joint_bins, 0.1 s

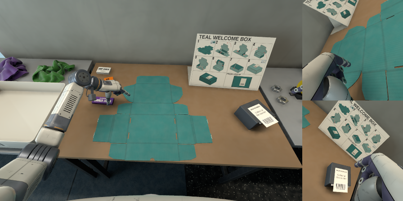R joints -30 64 56 122 75 -84 10, 390 -487 304, 0 0 -100, 100 0 0, 72, tips 15 -12 123, 15 106 124, 6 44 75, -10 40 66, -21 39 60. L joints 31 23 -18 78 64 -76 -52, 599 172 73, 4 -12 -99, -44 89 -12, 72, tips 15 12 123, 15 -106 124, 6 -44 75, -10 -40 67, -21 -39 60. Torso joints 741. Base. Head 0 52. Camera 125 0 665, 62 0 -79, 0 -100 0

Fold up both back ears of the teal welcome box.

128 128 128 128 128 128 128 190 128 128 128 128 128 128 128 128 128 128 128 128 128 128 128 126 128 130 128 129 129 125 190 128 128 128 128 128 128 128 128 128 128 128 128 128 128 128 128 128 128 128 128 128
